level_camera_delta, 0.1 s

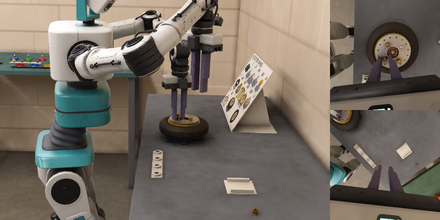R 113 334 1302, 0 100 0, 67 0 -75, 24. L 65 539 1638, 0 100 0, 95 0 31, 22. Base. Camera 1486, 1 30 95, 100 -2 0

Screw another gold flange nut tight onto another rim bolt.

R500500500 L500500500500443500500 B500500500
